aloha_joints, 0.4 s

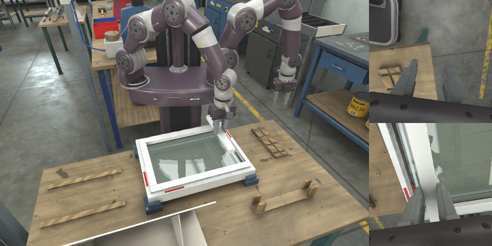R joints -62 32 20 94 0 34 -136, 254 173 148, 0 -1 -100, 30 -95 1, 25. L joints 100 22 28 114 -1 15 -99, 6 500 119, -1 1 -100, 1 100 1, 44. Torso joints 770. Base. Camera 975 41 741, -79 -1 -61, 0 100 -1
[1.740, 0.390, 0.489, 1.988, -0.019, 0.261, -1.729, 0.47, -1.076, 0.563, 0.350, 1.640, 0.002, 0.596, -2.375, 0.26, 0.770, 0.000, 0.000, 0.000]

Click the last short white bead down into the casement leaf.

[1.741, 0.389, 0.489, 1.990, -0.018, 0.260, -1.731, 0.47, -1.096, 0.767, 0.297, 1.428, 0.065, 0.697, -2.403, 0.00, 0.770, 0.000, 0.000, 0.000]
